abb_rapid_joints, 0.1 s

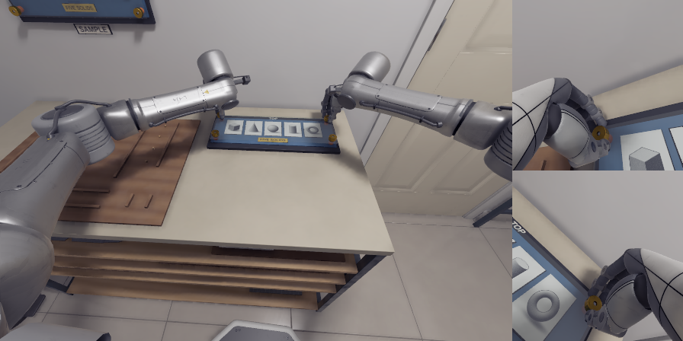R joints 74 45 -74 80 60 -54 45, 823 -175 48, -1 0 -100, 97 24 -1, 17, tips 16 35 134, 26 68 136, 6 67 135, -10 44 66. L joints 68 41 -65 83 41 -82 81, 805 210 48, 0 1 -100, -91 -42 0, 17, tips 16 -35 133, 25 -68 135, 7 -69 135, -11 -44 66. Torso joints 591. Base. Camera 136 8 508, 66 7 -75, 11 -99 0
T_ROB_R: MoveAbsJ [74.2,45.1,-74.3,79.7,60.5,-53.6,45.3], vmax, fine, tool0;
T_ROB_R: g_MoveTo 16.7;
T_ROB_R: Set_thumb [16.0,34.5,133.7];
T_ROB_R: Set_index [25.9,68.0,135.8];
T_ROB_R: Set_middle [6.2,66.8,135.0];
T_ROB_R: Set_ring [-10.4,43.8,65.7];
T_ROB_L: MoveAbsJ [67.8,40.9,-64.8,83.1,41.1,-82.0,81.3], vmax, fine, tool0;
T_ROB_L: g_MoveTo 17.2;
T_ROB_L: Set_thumb [16.0,-34.8,133.3];
T_ROB_L: Set_index [25.0,-67.7,134.6];
T_ROB_L: Set_middle [7.0,-68.7,135.3];
T_ROB_L: Set_ring [-10.8,-43.7,65.8];
Set_torso [591.5];
Set_base [0.0,0.0,0.0];

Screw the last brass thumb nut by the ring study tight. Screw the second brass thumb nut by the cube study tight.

T_ROB_R: MoveAbsJ [74.3,40.5,-74.3,79.5,48.0,-69.7,75.1], vmax, fine, tool0;
T_ROB_R: g_MoveTo 1.9;
T_ROB_R: Set_thumb [16.8,46.0,130.4];
T_ROB_R: Set_index [24.5,60.3,133.5];
T_ROB_R: Set_middle [5.9,60.4,132.5];
T_ROB_R: Set_ring [-10.4,44.3,62.7];
T_ROB_L: MoveAbsJ [66.1,46.4,-63.5,85.7,49.1,-65.1,55.6], vmax, fine, tool0;
T_ROB_L: g_MoveTo 2.2;
T_ROB_L: Set_thumb [16.0,-45.7,129.8];
T_ROB_L: Set_index [24.2,-62.8,133.2];
T_ROB_L: Set_middle [6.9,-61.5,132.6];
T_ROB_L: Set_ring [-10.8,-44.7,62.8];
Set_base [-0.1,0.1,0.0];
